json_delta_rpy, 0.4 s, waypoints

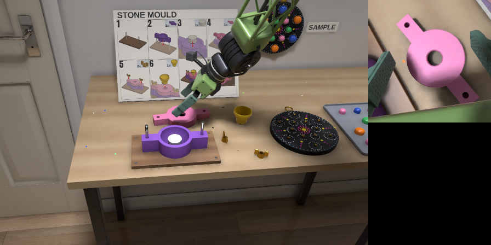R 867 -18 69, 48 41 -78, 65 -76 0, 103. Base. Camera 216 464 605, 63 -48 -60, -59 -81 3

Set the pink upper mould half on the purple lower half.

{"arm": {"position": {"x": 0.7, "y": 0.1, "z": -51.8}, "rotation": {"roll": 0.1, "pitch": -0.2, "yaw": -0.2}}, "base": {"forward": 0.2, "left": 0.2, "turn_left": 0.0}}
